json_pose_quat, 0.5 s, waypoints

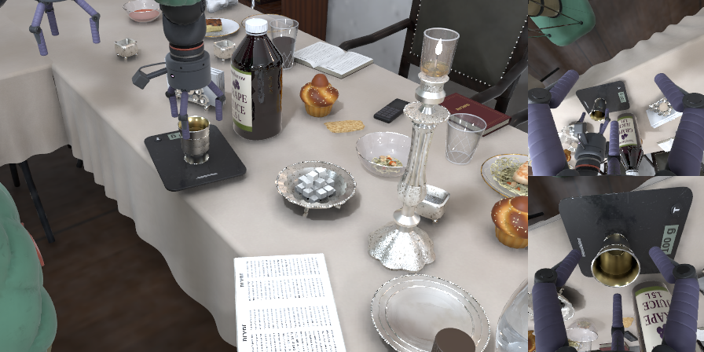R 557 158 101, 0 0 -100, -26 97 0, 94. L 388 328 253, 0 0 -100, 0 100 0, 102. Camera 105 -704 646, 48 66 -57, 81 -59 0
{"right": {"position": [0.557, 0.158, 0.101], "rotation": [0.002, -0.130, 0.991, -0.001], "gripper": 0.094}, "left": {"position": [0.388, 0.328, 0.253], "rotation": [0.001, 0.000, -1.000, 0.000], "gripper": 0.102}}

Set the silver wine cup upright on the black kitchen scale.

{"right": {"position": [0.496, 0.119, 0.189], "rotation": [0.000, -0.130, 0.991, -0.001]}, "left": {"rotation": [0.000, 0.000, -1.000, 0.000]}}
